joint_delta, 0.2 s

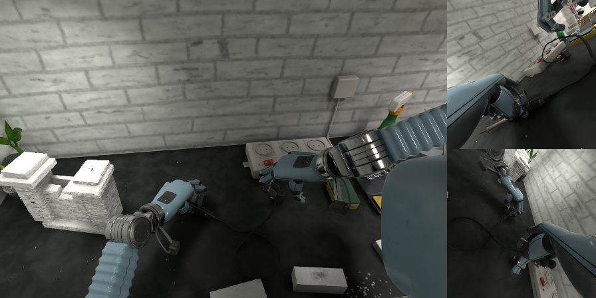R joints 145 57 -106 129 78 -48 58, 487 44 131, 3 -30 -95, 66 72 -21, 58, tips 16 52 128, 26 127 128, 7 127 127, -10 63 72, -21 60 62. L joints 11 59 17 114 85 -49 -20, 567 282 23, 19 -18 -96, -82 51 -26, 12, tips 16 -73 126, 26 -100 127, 7 -103 127, -10 -65 58, -22 -63 51. Torso joints 189. Camera 79 249 642, 76 -8 -65, -11 -99 0

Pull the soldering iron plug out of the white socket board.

R469547505470617591175501t500498500i500501500m500500500r500500500l501499499 L500499498498499501499488t502484493i497510498m498511496r500500500l501500500 T501
